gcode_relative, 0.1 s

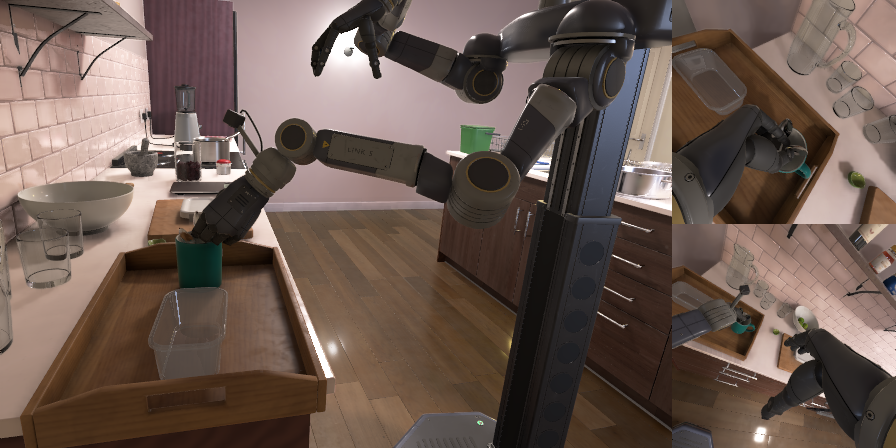R 468 47 409, 0 0 -100, 100 0 0, 96, tips 15 -12 123, 21 106 124, 4 106 125, -13 107 122, -28 104 102. L 733 186 119, 53 -57 -63, -42 -82 39, 0, tips 15 -37 124, 16 -55 125, 6 -45 64, -10 -42 57, -22 -41 52. Camera 589 939 361, -12 -95 -28, -99 11 5

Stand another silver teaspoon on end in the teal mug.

T2 G91 G1 X-1.2 Y1.4 Z4.2 A0.0 B0.0 C0.0 S10.1
T2 M100 (thumb) -0.1 4.5 -0.1
T2 M100 (index) -0.4 -4.9 -0.1
T2 M100 (middle) 0.0 1.0 2.1
T2 M100 (ring) 0.1 1.1 1.7
T2 M100 (little) -0.2 0.1 1.9
